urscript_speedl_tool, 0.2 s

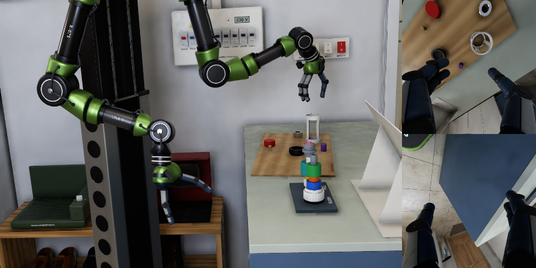R -70 622 1527, 55 83 -4, 78 -50 38, 126, tips 0 -75 146, 12 74 147, -12 74 147. L 414 413 2047, -1 100 0, 83 1 55, 71, tips 0 45 145, 12 -44 147, -12 -43 146. Base. Camera 1500, -1 26 97, 100 5 0

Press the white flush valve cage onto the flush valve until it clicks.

speedl(in_tool([0.001, 0.001, 0.000, 0.00, 0.00, 0.00]), a=5) # right
rq_move(0) # right
set_thumb([0.000, 0.000, 0.000]) # right
set_index([0.000, 0.000, 0.000]) # right
set_middle([0.000, 0.000, 0.000]) # right
speedl(in_tool([0.085, 0.078, 0.104, 0.00, 0.00, 0.00]), a=5) # left
rq_move(110) # left
set_thumb([0.000, 0.000, 0.000]) # left
set_index([0.000, 0.000, 0.000]) # left
set_middle([0.000, 0.000, 0.000]) # left
set_base([0.000, 0.000, 0.00])
